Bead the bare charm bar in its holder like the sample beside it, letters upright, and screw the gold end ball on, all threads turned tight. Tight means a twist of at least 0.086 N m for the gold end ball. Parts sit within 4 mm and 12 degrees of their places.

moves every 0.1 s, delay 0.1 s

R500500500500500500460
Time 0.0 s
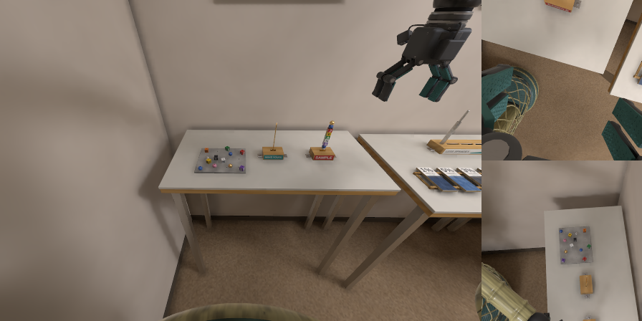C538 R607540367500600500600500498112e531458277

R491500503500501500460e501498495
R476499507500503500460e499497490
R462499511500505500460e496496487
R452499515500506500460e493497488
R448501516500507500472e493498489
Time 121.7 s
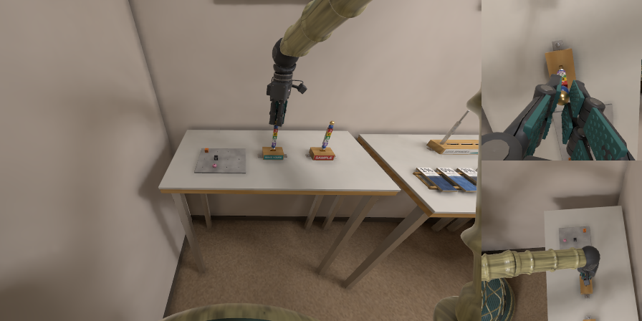C538 R538579416500600500455500411013e561472309

hold
hold
R500500500
R500498500
R500489500
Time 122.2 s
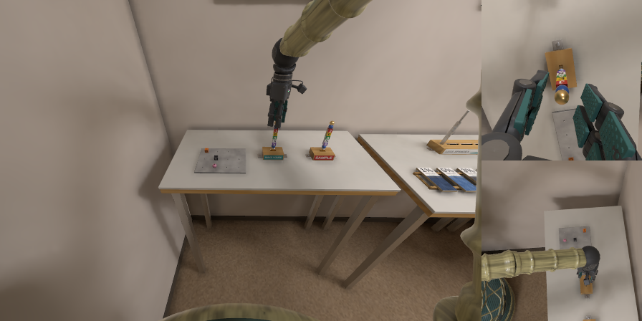C538 R538579416500600500455500411044e561472309

R499478499
R499469499
R499465499
R500469500e502495492
R500475500e503496494
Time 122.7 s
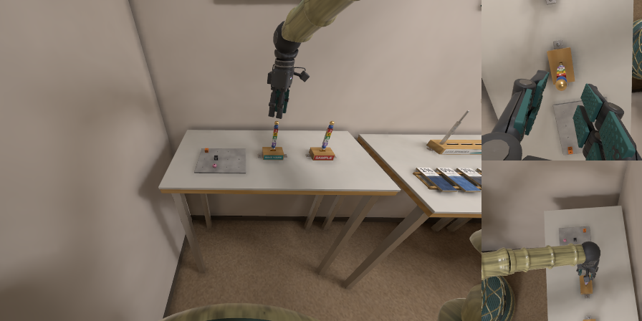C538 R538567416500600500455500411044e560469305

R500483500e501498497
R499488500e500499498
R499495500
hold
hold
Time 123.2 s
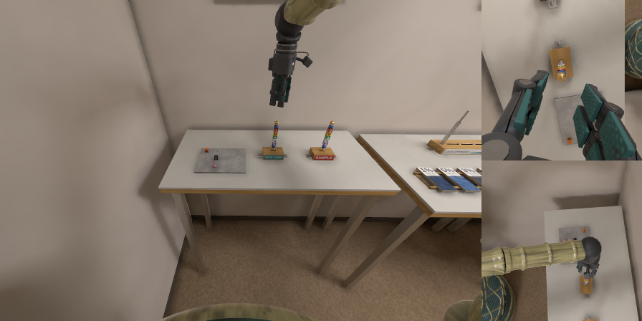C538 R538558416500600500455500411044e561468302

hold
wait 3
R499500500
hold
hold
hold
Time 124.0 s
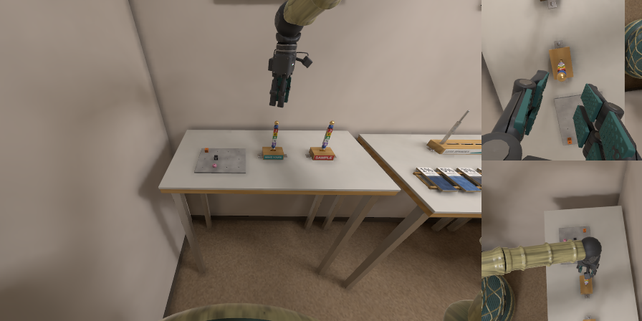C538 R537558416500600500455500411044e561468303

hold
hold
hold
hold
hold
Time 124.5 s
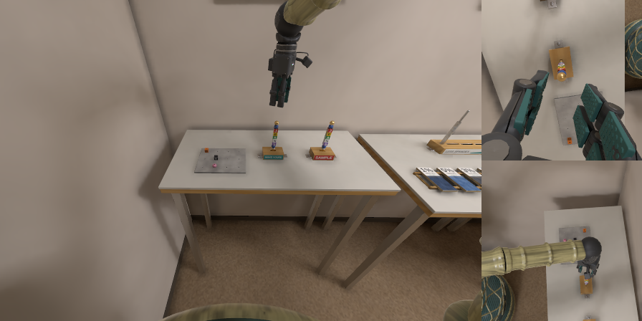C538 R537558416500600500455500411044e561468303

hold
hold
hold
hold
hold
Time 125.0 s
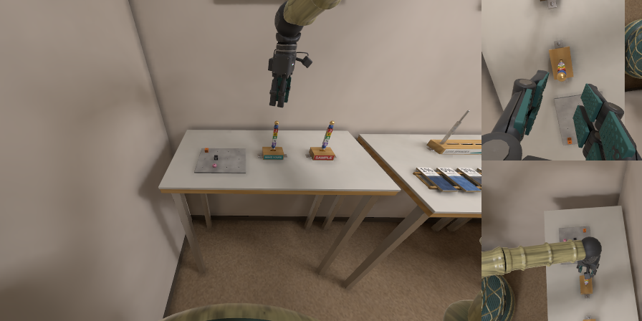C538 R537558416500600500455500411044e561468303

done
